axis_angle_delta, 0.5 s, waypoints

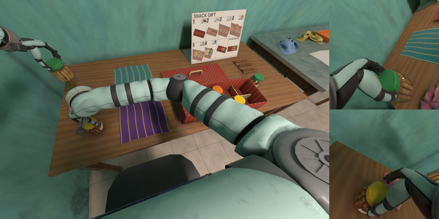R 418 228 87, 0 0 -100, 51 86 0, 76, tips 12 -5 104, 18 84 106, 3 84 105. L 644 291 231, 0 0 -100, -94 33 0, 50, tips 12 -8 105, 18 -71 106, 3 -70 105. Base. Head -17 52. Camera 135 -20 542, 48 -18 -86, -29 -96 4

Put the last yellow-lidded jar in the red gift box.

right position: 0.0 0.0 -1.0; rotation: 0.28 -0.12 -0.95 0.7; gripper: 7.6; thumb: 0.0 0.0 0.0; index: -0.1 -0.1 0.0; middle: 0.0 0.0 0.0
left position: -0.2 0.3 0.2; rotation: -0.12 0.92 -0.37 0.1; gripper: 3.6; thumb: 0.1 -2.3 -0.3; index: -0.1 1.3 -0.1; middle: 0.1 0.9 -0.1
base: 0.0 0.1 0.0
